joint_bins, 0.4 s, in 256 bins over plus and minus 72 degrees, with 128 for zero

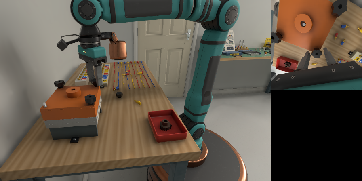R joints -31 -9 102 0 87 160, 495 263 143, 0 0 -100, 78 -62 0, 45. Camera 273 731 349, 14 -88 -45, -99 -15 -1

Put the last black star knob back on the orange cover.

130 126 122 128 136 100 105
